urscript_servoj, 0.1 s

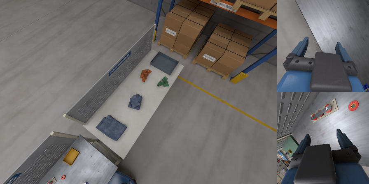R joints 10 16 110 6 -96 62, 601 -282 260, 50 1 -86, -81 -35 -48, 90. L joints 4 -12 138 -5 -84 6, 468 265 263, 66 14 -74, 21 -98 0, 94. Torso joints 830. Base. Camera -351 -623 1799, -8 -42 -91, -99 13 3
servoj([0.1693, 0.2785, 1.9242, 0.1003, -1.6813, 1.0826]) # right
rq_move(11) # right
servoj([0.0782, -0.2013, 2.4046, -0.0883, -1.4728, 0.1049]) # left
rq_move(0) # left
set_torso([0.830])
set_base([0.000, 0.000, 0.0000])

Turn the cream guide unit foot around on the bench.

servoj([0.1918, 0.4393, 1.6938, 0.1679, -1.6955, 1.4832]) # right
servoj([0.0785, -0.2010, 2.4037, -0.0881, -1.4725, 0.1047]) # left
